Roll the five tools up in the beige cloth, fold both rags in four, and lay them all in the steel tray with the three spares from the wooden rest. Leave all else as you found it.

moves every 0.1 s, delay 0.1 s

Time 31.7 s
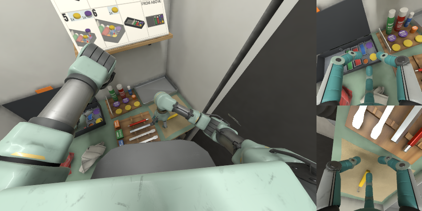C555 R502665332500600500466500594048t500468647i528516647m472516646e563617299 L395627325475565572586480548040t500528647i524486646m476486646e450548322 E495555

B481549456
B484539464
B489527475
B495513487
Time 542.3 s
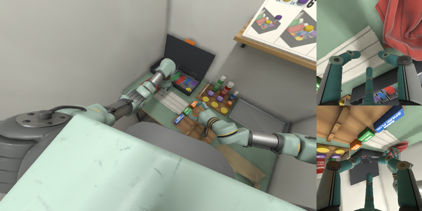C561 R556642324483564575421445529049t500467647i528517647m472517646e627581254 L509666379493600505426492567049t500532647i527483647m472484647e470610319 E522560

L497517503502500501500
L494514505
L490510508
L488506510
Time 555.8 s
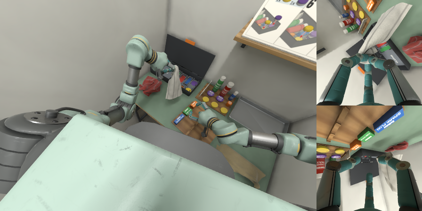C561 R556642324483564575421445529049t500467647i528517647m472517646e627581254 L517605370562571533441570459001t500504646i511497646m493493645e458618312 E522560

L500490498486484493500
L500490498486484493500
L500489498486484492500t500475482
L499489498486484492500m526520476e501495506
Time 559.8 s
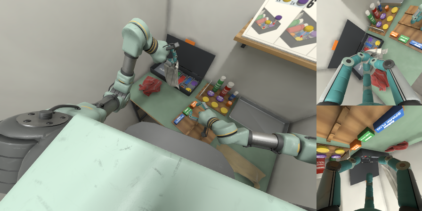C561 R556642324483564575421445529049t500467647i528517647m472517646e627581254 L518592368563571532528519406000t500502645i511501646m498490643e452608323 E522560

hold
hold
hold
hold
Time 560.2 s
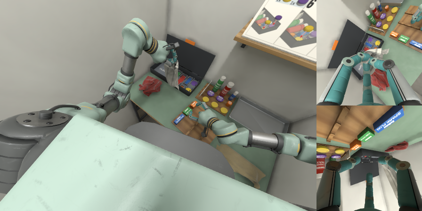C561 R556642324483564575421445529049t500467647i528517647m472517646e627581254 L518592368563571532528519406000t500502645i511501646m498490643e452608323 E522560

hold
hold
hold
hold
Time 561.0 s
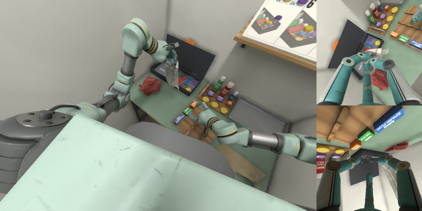C561 R556642324483564575421445529049t500467647i528517647m472517646e627581254 L518592368563571532528519406000t500502645i511501646m498490643e452608323 E522560

hold
hold
hold
hold
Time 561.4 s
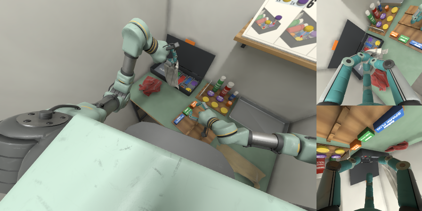C561 R556642324483564575421445529049t500467647i528517647m472517646e627581254 L518592368563571532528519406000t500502645i511501646m498490643e452608323 E522560

hold
hold
hold
hold
hold
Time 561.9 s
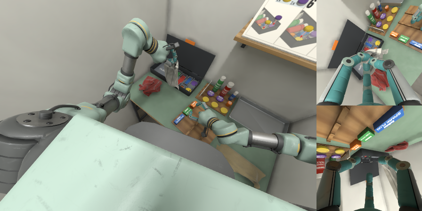C561 R556642324483564575421445529049t500467647i528517647m472517646e627581254 L518592368563571532528519406000t500502645i511501646m498490643e452608323 E522560

hold
hold
Re499511491
Re498522481
Re496530474
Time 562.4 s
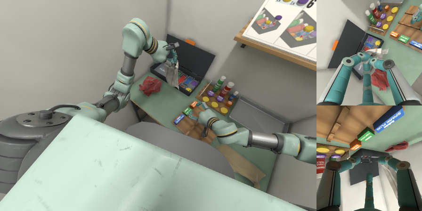C561 R556642324483564575421445529049t500467647i528517647m472517646e627584251 L518592368563571532528518406000t500502645i511501646m498490643e452608323 E522560

Re494532473
Re492532473
Re489532473
Re487532474
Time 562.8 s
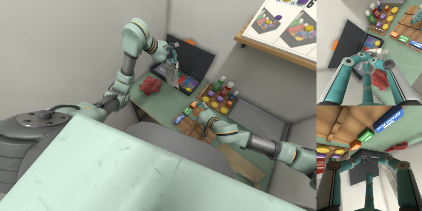C561 R556642324483564575421445529049t500467647i528517647m472517646e625594242 L518591368563571532528519406000t500502645i511501646m498490643e452608324 E522560

Re484532475
Re482533475
Re479533476
R499498499e476533477
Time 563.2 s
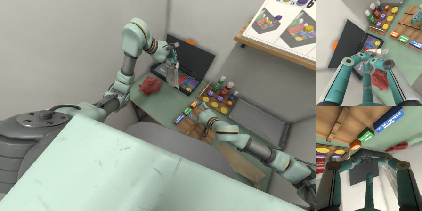C561 R556642324483564575421445529049t500467647i528517647m472517646e619605234 L518592368563571532528518406000t500502645i511501646m498490643e452608324 E522560

Re473533478
Re470533478
Re466532479
Re463532480
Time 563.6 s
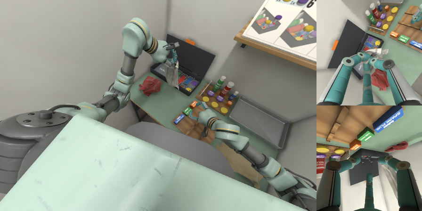C561 R556641324483564575421445529049t500467647i528517647m472517646e610615226 L518591368563571532528518406000t500502645i511501646m498490643e452608324 E522560

Re459531482
Re456531484
Re452529486
R500499499e452526489
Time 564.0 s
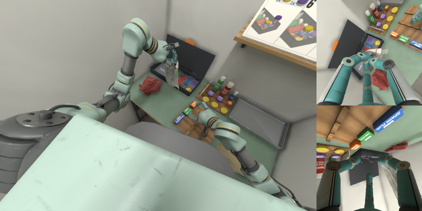C561 R556642324483564575421445529049t500467647i528517647m472517646e600623221 L518592368563571532528519406000t500502645i511501646m498490643e452608324 E522560

Re464518493
hold
hold
hold
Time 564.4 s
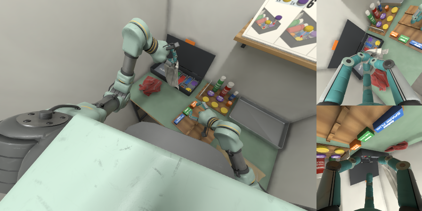C561 R556642324483564575421445529049t500467647i528517647m472517646e588630218 L518592368563571532528518406000t500502645i511501646m498490643e452608324 E522560

hold
hold
R497497505503497503500 L499495498500499499500
R495495511505494506500 L499492498
R494494516507492509500 L499490499
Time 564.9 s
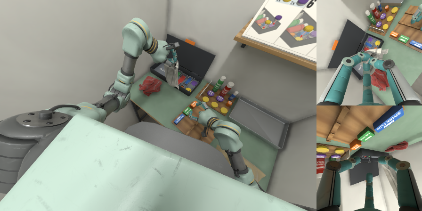C561 R556641324482564575422445528049t500467647i528517647m472517646e588630218 L518591368563571532528518406000t500502645i511501646m498490643e452608324 E522560

R494493518508491510500 L500490499501500499500
R494494518509491510500 L500489499
R494493518509491510500 L500489498
R494493518509491510500 L499489498500500499500
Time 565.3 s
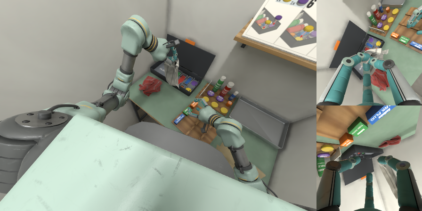C561 R554640330469555578426435516049t500467647i528517647m472517646e593628220 L518589368563570533529519406000t500502645i511501646m498490643e451606325 E522560

R494493518509491510500 L499489499
R494493518509492510500 L499489499501500499500e504496503
R494493518508492510500 L499489499501500499500
R494493518508491511500e515488520 L500490498
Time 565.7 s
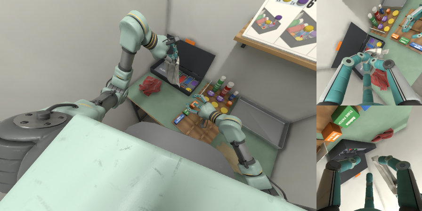C561 R551638336455543579433426502049t500467647i528517647m472517646e598625223 L518585368564569533529519406000t500502645i511501646m498490643e450604327 E522560

R494493519508491511500e515487523 L500489498500500499500
R494494519508491510500 L499489499500500499500
R494494519509492510500 L499489499
R494494519509492510500 L499489499501500499500
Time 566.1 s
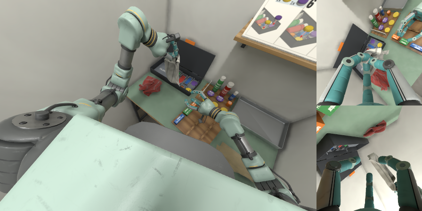C561 R549636343443529576443419488049t500467647i528517647m472517646e602621230 L518582368564569534529519406000t500502645i511501646m498490643e450602329 E522560

R494493519509492510500 L499490499501500499500
R494492519509492510500 L499489498501500498500
R493492517509492510500 L499490498
R494493512506494507500 L499492498
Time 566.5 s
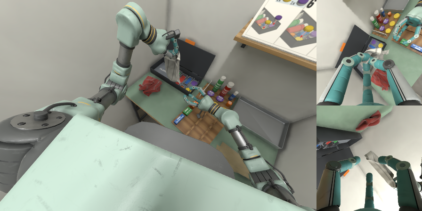C561 R547634349433515573454415476049t500467647i528517647m472517646e599621237 L518579368565568534529519406000t500502645i511501646m498490643e449600330 E522560

hold
hold
R499498499501499501500
hold
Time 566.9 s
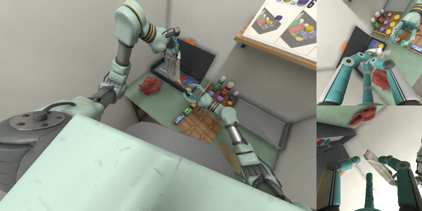C561 R545632352429508570460414469049t500467647i528517647m472517646e594623241 L518578368566567534529519406000t500502645i511501646m498490643e449599331 E522560

L500498499
hold
hold
hold
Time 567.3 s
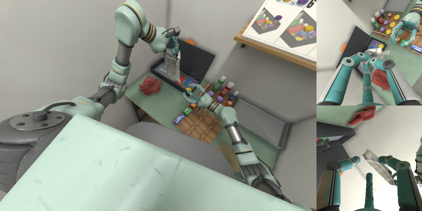C561 R545632352428507569461413468049t500467647i528517647m472517646e593623241 L518578368566567534529519406000t500502645i511501646m498490643e449599331 E522560

hold
R501498498
hold
hold
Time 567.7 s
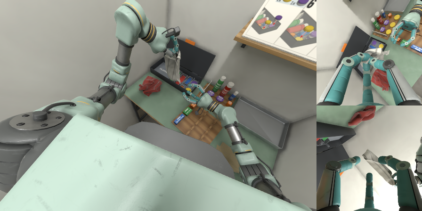C561 R545632352428507569461413468049t500467647i528517647m472517646e593623241 L518578368566567534529519406000t500502645i511501646m498490643e449599331 E522560

hold
hold
hold
hold
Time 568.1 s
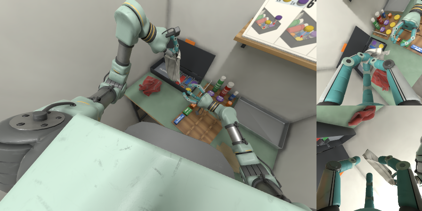C561 R545632352428507569461413468049t500467647i528517647m472517646e593623241 L518578368566567534529519406000t500502645i511501646m498490643e449599331 E522560

hold
hold
hold
hold
hold
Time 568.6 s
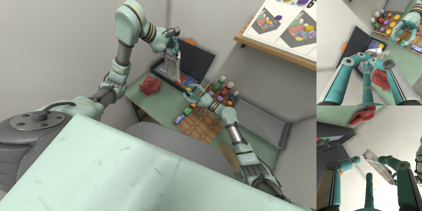C561 R545632352428507569461413468049t500467647i528517647m472517646e593623241 L518578368566567534529519406000t500502645i511501646m498490643e449599331 E522560

hold
hold
hold
R496499500501504505500t500501500i499499500m500499500
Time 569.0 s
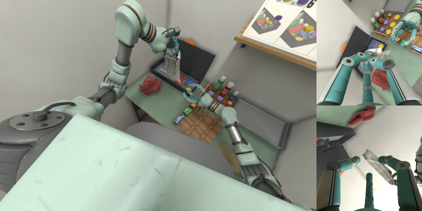C561 R545632352428507569461413468049t500467647i528517647m472517646e594623241 L518578368566567534529519406000t500502645i511501646m498490643e449599331 E522560

R492499501502507510500t500508498i490494497m509494497
R489500502503510514500t500503500i497498500m502498500
R489499502504511516500t500507498i492495497m508495498
R489500502504512516500t500515495i483490492m517490493
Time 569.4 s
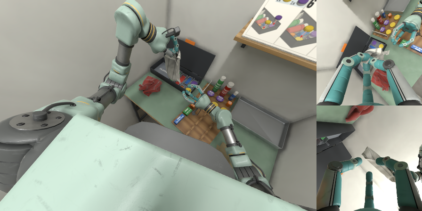C561 R543632353435496576470410469038t500472646i523513646m476514645e584628238 L518578368566567534529519406000t500502645i511501646m498490643e449599331 E522560

R489500502504512517500t500499501i502501501m499501501
R489500502504512517500
R489499503504512517500
R489499503504512516500
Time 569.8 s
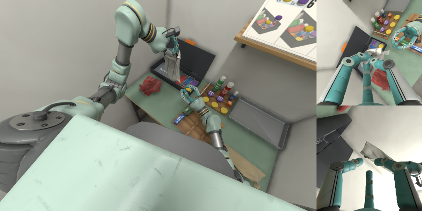C561 R540632355448481583483407468038t500472646i523513646m477513646e567634236 L518578368566567534529519406000t500502645i511501646m498490643e449599331 E522560

R489499503504511516500
R491500502503510515500
R494499500502507510500
R497499499
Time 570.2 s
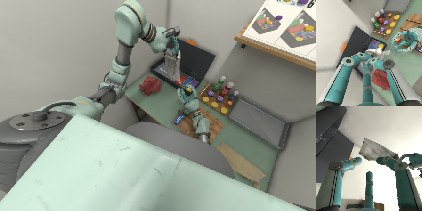C561 R537632356460471587494406466041t500471647i525514646m476514646e555635235 L518578368566567534529519406000t500502645i511501646m498490643e449599331 E522560

hold
hold
hold
hold
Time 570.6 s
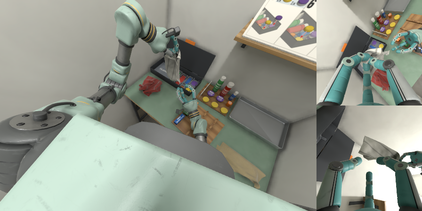C561 R537632356463469588496406466041t500471647i525514646m475514646e551635235 L518578368566567534529519406000t500502645i511501646m498490643e449599331 E522560

hold
hold
hold
hold
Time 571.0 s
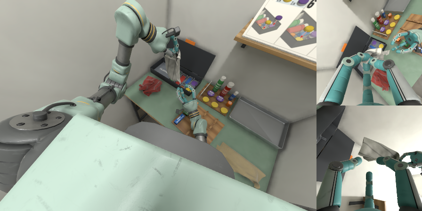C561 R537632356463469588496406466041t500471647i525514646m475514646e550635235 L518578368566567534529519406000t500502645i511501646m498490643e449599331 E522560

hold
hold
hold
hold
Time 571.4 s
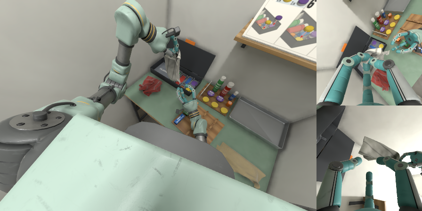C561 R537632356463470588496406466041t500471647i525514646m475514646e550635235 L518578368566567534529519406000t500502645i511501646m498490643e449599331 E522560

hold
hold
hold
hold
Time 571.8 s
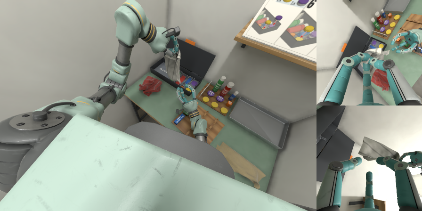C561 R537632356463470588496406466041t500471647i525514646m475514646e551635235 L518578368566567534529519406000t500502645i511501646m498490643e449599331 E522560

hold
hold
hold
hold
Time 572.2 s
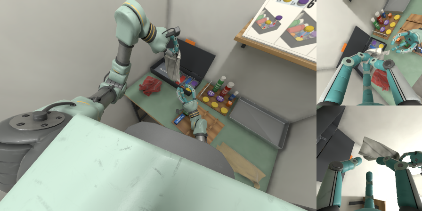C561 R537632356463470588496406466041t500471647i525514646m475514646e551635235 L518578368566567534529519406000t500502645i511501646m498490643e449599331 E522560

hold
hold
hold
hold
hold
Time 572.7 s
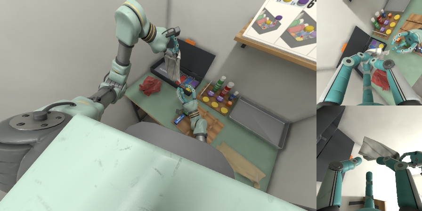C561 R537632356463470588496406466041t500471647i525514646m475514646e551635235 L518578368566567534529519406000t500502645i511501646m498490643e449599331 E522560

hold
Re506499502
Re513500502
Re519499502
Re521499502
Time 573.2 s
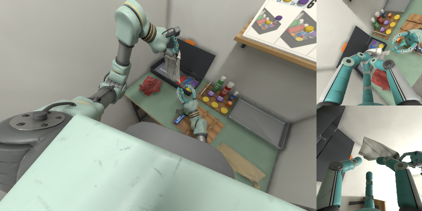C561 R537632356463469588496406465041t500471647i525514646m475514646e554635235 L518578368566567534529519406000t500502645i511501646m498490643e449599331 E522560

R500498500501501501500e517499503
R497497503501503504500e497499507
R493496507502504506500
R492495510502504506500
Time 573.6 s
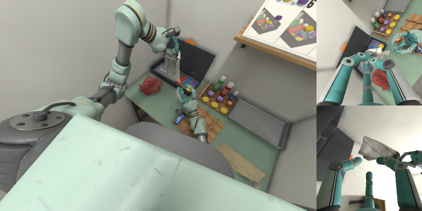C561 R537631357465468588497406465041t500471647i525514646m475514646e557635235 L518578368566567534529519406000t500502645i511501646m498490643e449599331 E522560

R493494511e490497514
R495494511e498497514
R496493510e501497513
R496494509e501496513
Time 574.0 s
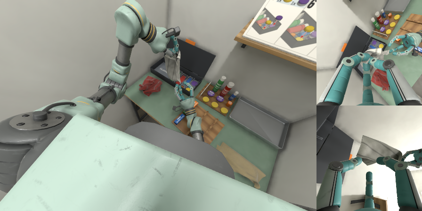C561 R535630361469465588500407463041t500471647i525514646m475514646e552634239 L518578368566567534529519406000t500502645i511501646m498490643e449599331 E522560

R496494509
R496494510
R496494509
R497496506
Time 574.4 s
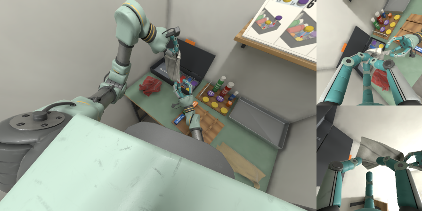C561 R533628365469465588500407463041t500471647i525514646m475514646e551633243 L518578368566567534529519406000t500502645i511501646m498490643e449599331 E522560

hold
hold
hold
hold
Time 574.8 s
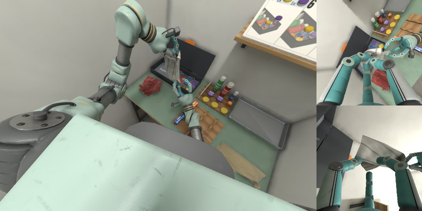C561 R532628365469465588500407464041t500471647i525514646m475514646e551633244 L518578368566567534529519406000t500502645i511501646m498490643e449599331 E522560

hold
hold
R501498498
hold
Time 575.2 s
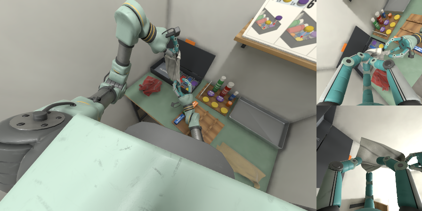C561 R532628366469465588500407464041t500471647i525514646m475514646e551633244 L518578368566567534529519406000t500502645i511501646m498490643e449599331 E522560

hold
hold
hold
R501498499
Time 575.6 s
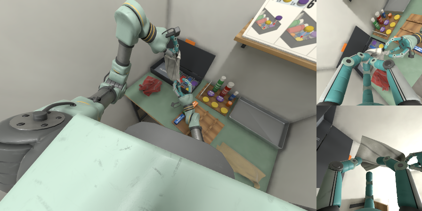C561 R532628365469465588500407464041t500471647i525514646m475514646e551633244 L518578368566567534529519406000t500502645i511501646m498490643e449599331 E522560

hold
hold
hold
hold
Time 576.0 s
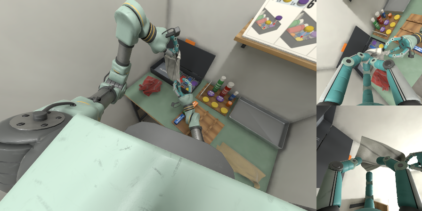C561 R533628365469465588500407464041t500471647i525514646m475514646e551633244 L518578368566567534529519406000t500502645i511501646m498490643e449599331 E522560

hold
Rt500502500i499499500m501499500
Rt500505500i496498500m504498500
Rt500505500
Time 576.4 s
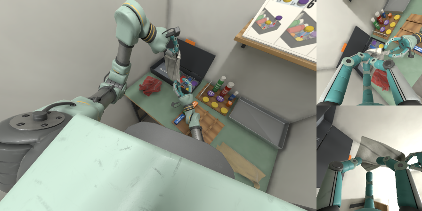C561 R533628365469465588500407464040t500472647i524514646m476514646e551633244 L518578368566567534529519406000t500502645i511501646m498490643e449599331 E522560

Rt500505500i496498500m504498500
Rt500505500i496498500m504498500
Rt500505500i496498500m504498500
Rt500505500i496498500m504498500
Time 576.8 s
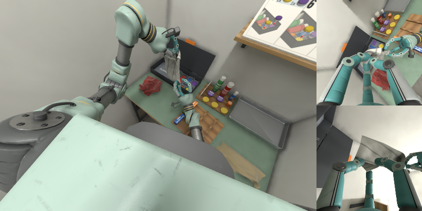C561 R533628365469465588500407464028t500479647i520512647m480512646e551633244 L518578368566567534529519406000t500502645i511501646m498490643e449599331 E522560

Rt500505500i496497500m504498500
Rt500505500i496497500m504498500
Rt500505500i496497500m504497500
Rt500505500i496498500m504497500
